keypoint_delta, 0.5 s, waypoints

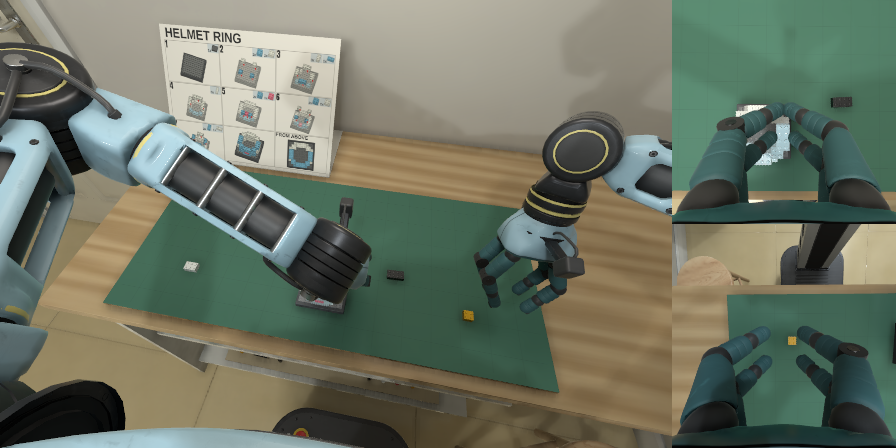R 252 422 186, -7 93 -36, -98 -1 19, 27, tips 19 -22 131, 19 21 131, -19 22 131, -19 -22 131. L 12 468 258, 9 88 46, 98 0 -18, 0, tips 19 6 131, 19 -7 130, -19 -15 131, -19 13 131. Base. Head 10 53. Camera 1353, 0 80 59, 100 0 0

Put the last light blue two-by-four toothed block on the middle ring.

R500500500505500499496500501t500500500i500500500m500501500r500500500 L499506500502500500502501500t500498499i500503498m500505499r500495498 B500500500 E501500
